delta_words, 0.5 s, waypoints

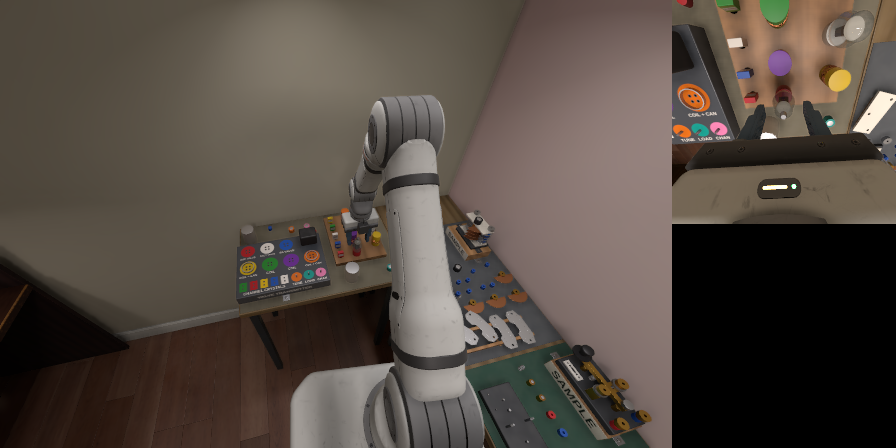R 77 716 600, 0 100 0, 97 0 23, 54. Base. Camera 1528, 0 73 69, 100 0 0

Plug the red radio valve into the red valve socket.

R down 60 tipaway 0 close 10 B500500500
